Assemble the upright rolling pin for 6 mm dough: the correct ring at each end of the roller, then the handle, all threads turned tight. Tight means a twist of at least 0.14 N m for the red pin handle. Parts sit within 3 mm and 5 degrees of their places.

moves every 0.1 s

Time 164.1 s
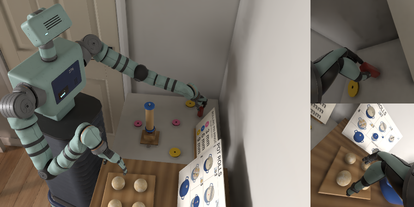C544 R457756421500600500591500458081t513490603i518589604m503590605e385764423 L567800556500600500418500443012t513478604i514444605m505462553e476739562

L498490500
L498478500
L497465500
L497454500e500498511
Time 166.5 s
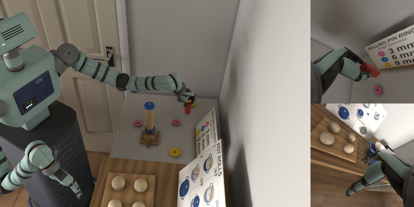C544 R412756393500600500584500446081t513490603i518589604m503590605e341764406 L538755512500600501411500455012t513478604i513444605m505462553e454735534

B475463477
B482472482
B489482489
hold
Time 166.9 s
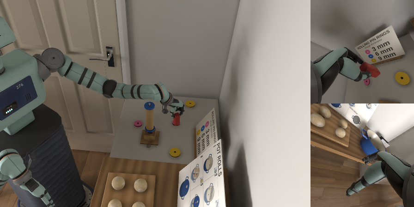C544 R392756384500600500581500442081t513490603i518589604m503590605e323764400 L525754495501600501409501460012t513478604i513444605m505462553e443734522

hold
L501497504500496500500 B500500500
L494488503500491500500
L487479502500486500500
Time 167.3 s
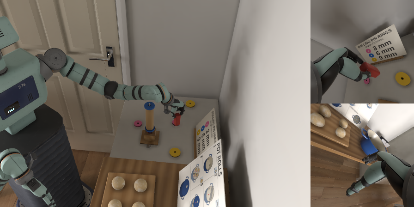C544 R394756384499600500581501442081t513490603i518589604m503590605e322764400 L525754497500600500411500454012t513478604i513444605m505462553e442735520

L486476503500483499500
L488477503500483500500
L490479504501482501500
L491479505501481500500
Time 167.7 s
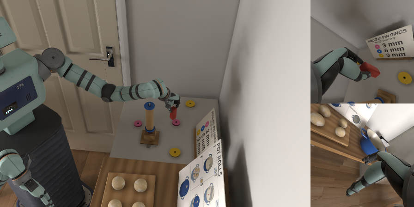C544 R393756384500600500581500442081t513490603i518589604m503590605e322764400 L520744498500600500426500432012t513478604i513444605m505462553e442732512

L490478505501482500500
L488478504501482500500
L487478504500482500500
L487480505500482500500
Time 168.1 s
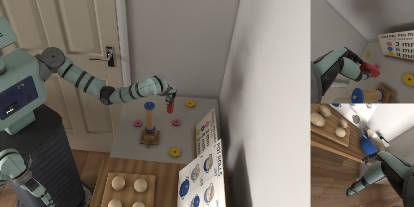C544 R393756384500600500581500442081t513490603i518589604m503590605e322764400 L516736500500600499448500415012t513478604i513444605m505462553e442728502

L487484505501482501500
L486487506501481501500
L485488507501481500500
L483491507501482500500e494490480
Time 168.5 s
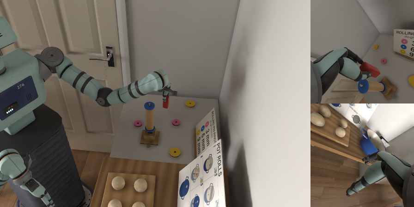C544 R393756384500600500581500442081t513490603i518589604m503590605e322764400 L510730503500600500474500403012t513478605i513444605m505462553e440723494

L482494507501482500500e493491479
L481497508501482500500e493492482
L480499509501482501500e492493484
L480501509501482501500e492494485
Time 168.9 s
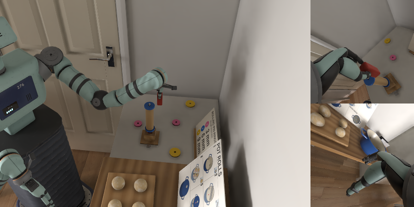C544 R393756384500600500581500442081t513490603i518589604m503590605e322764400 L503729507500600500501500400012t513478605i513444605m505462553e437720486

L479503509500482500500e492495485
L479503510500482500500e492495487
L481503509501483501500e493494489
L485502507501488501500e495494491
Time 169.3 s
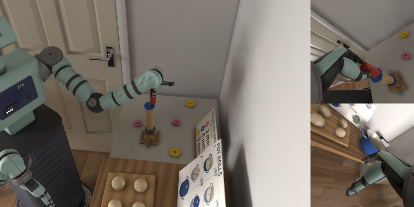C544 R393756384500600500581500442081t513490603i518589604m503590605e322764400 L494731510500600500527500404012t513478605i513444605m505462553e433718480

L490501505500492500500
L494500502500496500500
L497499501
hold
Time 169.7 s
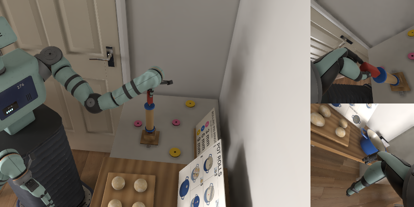C544 R393756384500600500581500442081t513490603i518589604m503590605e322764400 L491732512500600500534500406012t513478605i513444605m505462553e432718478

hold
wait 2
L499499502
hold
hold
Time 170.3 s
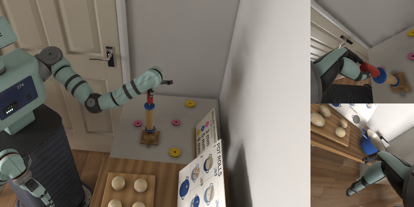C544 R393756384500600500581500442081t513490603i518589604m503590605e322764400 L492732512500600500534500406012t513478605i513444605m505462553e432718479

hold
L499499499501499500500
L500500498502499501500
L500501498
L499502499
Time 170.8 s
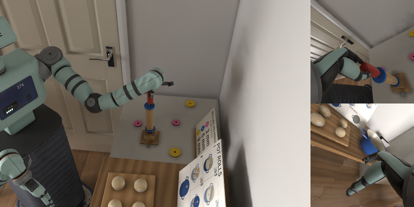C544 R393756384500600500581500442081t513490603i518589604m503590605e322764400 L492733511499600502535502406012t513478605i513444605m505462553e432717478

L498504500e498500498
L498504501e498500498
L499505501e499501499
L500497500e501499501
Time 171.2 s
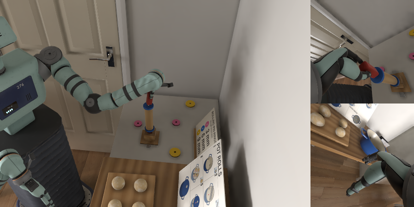C544 R393756384500600500581500442081t513490603i518589604m503590605e322764400 L492735511499600502535502406012t514477605i514445605m505462553e431718478

hold
hold
hold
L498498501
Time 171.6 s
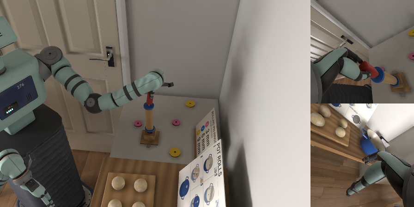C544 R393756384500600500581500442081t513490603i518589604m503590605e322764400 L492734511499600502535502406012t514478605i514444605m505462553e432717478

hold
hold
hold
L499493501
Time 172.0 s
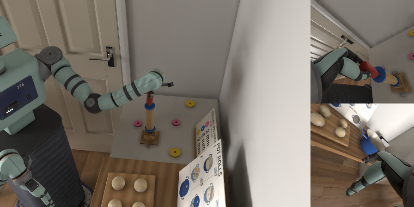C544 R393756384500600500581500442081t513490603i518589604m503590605e322764400 L492734511499600502535502406012t514478605i514445605m505462553e432717478

L499488501
L499491501
hold
L499498500
hold
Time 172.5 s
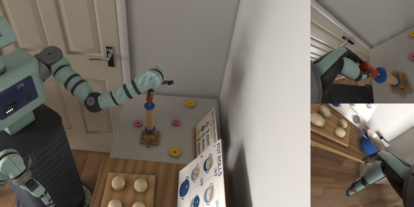C544 R393756384500600500581500442081t513490603i518589604m503590605e322764400 L492731511499600502535502406012t514478605i514445605m505462553e432716478

L498499501
L497501501502500495500e493507496
L496503500503501490500
L496501500502501491500
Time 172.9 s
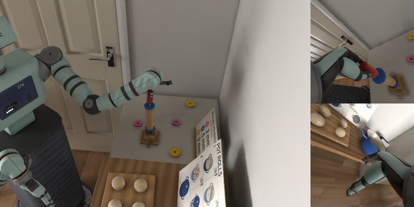C544 R393756384500600500581500442081t513490603i518589604m503590605e322764400 L491732511506600504535502406012t514478605i514445605m505462553e429719477

L498499501501500495500
L499499501
hold
hold
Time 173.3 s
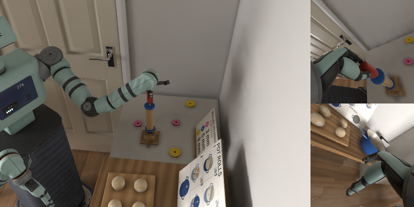C544 R393756384500600500581500442081t513490603i518589604m503590605e322764400 L491732511511599505535501406012t514478605i514445605m505462553e428721476

hold
hold
L499500501
L500502501
L500504501
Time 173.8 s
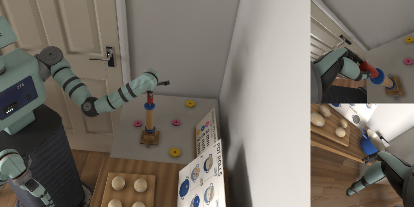C544 R393756384500600500581500442081t513490603i518589604m503590605e322764400 L491733511510599505535501406012t514478605i514445605m505462553e428722477

L499504501
L499504501
L499504501
L499498501
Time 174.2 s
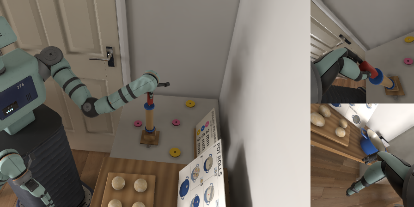C544 R393756384500600500581500442081t513490603i518589604m503590605e322764400 L491735511511599505535501406012t514478605i514445605m505462553e428723477

hold
hold
L499499500
hold
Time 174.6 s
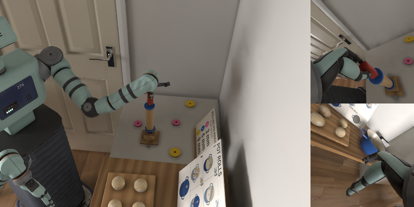C544 R393756384500600500581500442081t513490603i518589604m503590605e322764400 L492735511510599505535501406012t514478605i514445605m505462553e428722477

hold
hold
hold
L499493501
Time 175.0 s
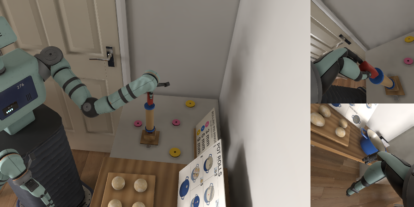C544 R393756384500600500581500442081t513490603i518589604m503590605e322764400 L491734511510599505535501406012t514478605i514445605m505462553e428722477

L499489501
L499491501
hold
hold
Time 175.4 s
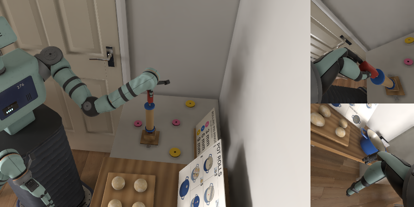C544 R393756384500600500581500442081t513490603i518589604m503590605e322764400 L492732511510599505535501406012t514478605i514445605m505462553e428721476

hold
L498500500
L497502499501500499500
L496503499502500498500
L497503500e498508502
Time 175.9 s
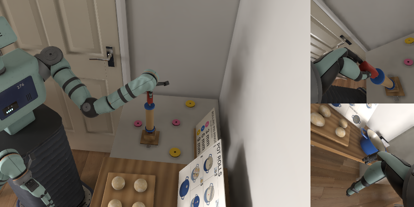C544 R393756384500600500581500442081t513490603i518589604m503590605e322764400 L491733511512599506535502406012t514478605i514445605m505462553e427723476

L498503500e500506504
L499504501e500505503
L499504501e500504502
L499505501e500504502
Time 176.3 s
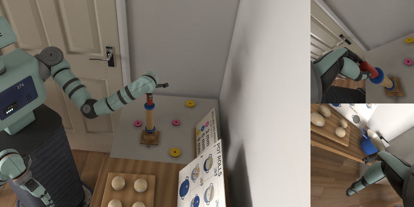C544 R393756384500600500581500442081t513490603i518589604m503590605e322764400 L491735511512599507535502406012t514478605i514445605m505462553e427725477

L499504500e500503503
hold
L499498501
hold
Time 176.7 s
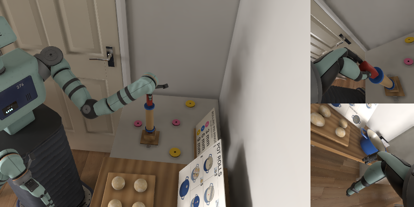C544 R393756384500600500581500442081t513490603i518589604m503590605e322764400 L490736511512599507535502406012t514478605i514444605m505462553e427726478

hold
hold
hold
hold
L500499502498513505500t501484495i502516495
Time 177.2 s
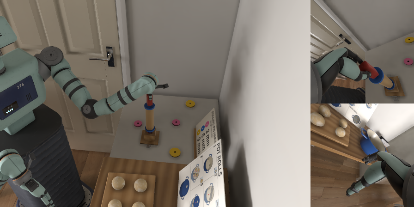C544 R393756384500600500581500442081t513490603i518589604m503590605e322764400 L491736511512599507535502406012t514478605i513444605m505462553e427726478

L501499503497529510500t501482494i502517494
L502499503498541509500
L501499502499549506500t500482494
L500499501499552503500e494535528
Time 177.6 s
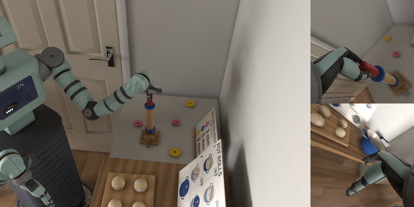C544 R393756384500600500581500442081t513490603i518589604m503590605e322764400 L491736511501600500477501403011t514477604i513445605m505462553e425737485

L499499501500553501500i503518494
L500499501500553500500
L500499500499553500500e498518527
L499499500499553500500
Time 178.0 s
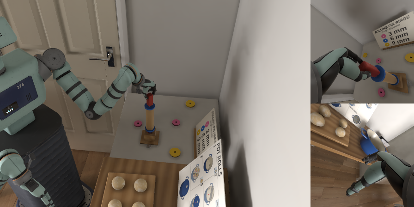C544 R393756384500600500581500442081t513490603i518589604m503590605e322764400 L491736511500600501413500450011t514477604i514445605m505462553e423748498

L499499501499553500500
L500499501499553501500e508496507
L500499500499551501500
L499499500499544500500
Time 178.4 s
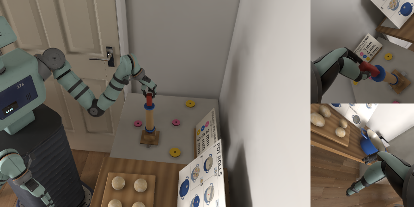C544 R393756384500600500581500442081t513490603i518589604m503590605e322763400 L491736511500600500404500528011t514477604i514445605m505462553e426746501

L499499500499534500500e513474477
L499499500500519500500
hold
hold
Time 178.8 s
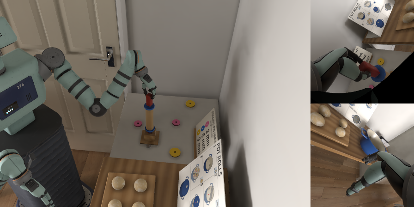C544 R393756384500600500581500442081t513490603i518589604m503590605e322764400 L491736511501600500418501557011t513477604i514445605m505462553e430739494

hold
Lt500491498i501509498
Lt500501500i500501500
L499499500500499500500i500499500
L499498500500498500500t500501500i500498500
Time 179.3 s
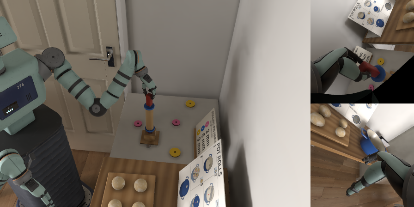C544 R393756384500600500581500442081t513490603i518589604m503590605e322764400 L491736511500600500417500556014t513479605i514443605m505462553e430739494

L499495501500495500500t500501500i500498500
L500491501500490500500t500502500i500498500
L500489500500479500500t500509500i500492500m500501503
L500490501500467501500t500514500i500487500m500500505
